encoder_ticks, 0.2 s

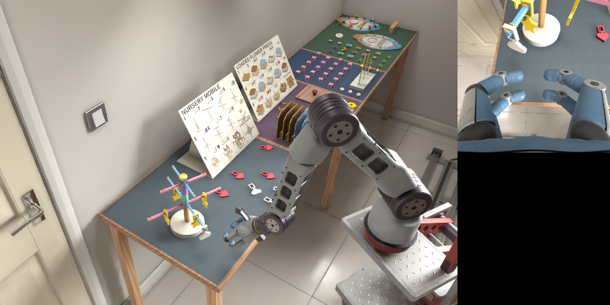R joints 17 37 132 49 -35 80, 740 -261 888, 37 -57 -73, -85 -53 -2, 29, tips 18 -22 131, 18 22 131, -18 22 130, -18 -22 131. Torso joints 441. Base. Camera 1164 559 2047, -34 -68 -64, -89 45 0
2245,2472,3552,2601,1647,2957,29,18,-22,131,18,22,131,-18,22,130,-18,-22,131,441,0,0,2048

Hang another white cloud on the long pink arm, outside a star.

2334,2457,3534,2509,1893,2988,29,18,-22,131,18,23,131,-18,22,130,-18,-23,131,441,0,0,2048
